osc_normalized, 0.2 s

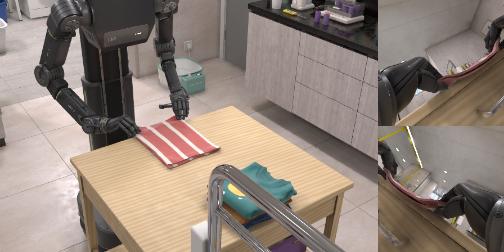R 337 -88 834, 79 46 -42, 36 20 91, 2, tips 12 30 106, 19 43 106, 3 46 107, -11 40 103, -23 40 92. L 337 98 834, 79 -45 -41, -36 20 -91, 1, tips 12 -30 106, 14 -44 106, 4 -44 107, -11 -38 103, -23 -40 92. Base. Camera 1777 -793 1776, -72 47 -50, 55 83 -1

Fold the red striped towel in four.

[0.013, -0.001, 0.039, -0.006, 0.026, 0.001, 1.00, 0.000, 0.000, 0.000, 0.000, 0.000, 0.000, 0.000, 0.000, 0.000, 0.000, 0.000, 0.000, 0.000, 0.000, 0.000, 0.012, 0.000, 0.039, -0.002, 0.034, 0.000, 1.00, 0.000, 0.000, 0.000, 0.000, 0.000, 0.000, 0.000, 0.000, 0.000, 0.000, 0.000, 0.000, 0.000, 0.000, 0.000, 0.000, 0.000, 0.000]
